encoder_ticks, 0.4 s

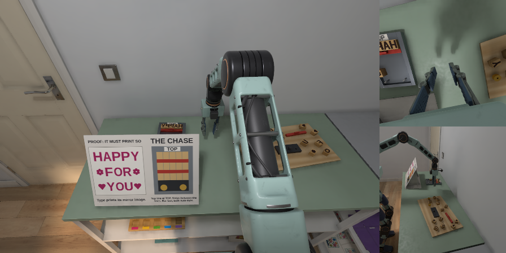R joints -1 57 0 73 1 49 -5, 645 16 889, 2 1 -100, 8 -100 -1, 41. Torso joints 428. Base. Camera 1 133 1567, 71 -2 -71, -3 -100 0
2034,2699,2044,2879,2064,2602,1996,41,428,0,0,2048

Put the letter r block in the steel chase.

2086,2720,1934,2845,2175,2637,2309,41,428,0,0,2048
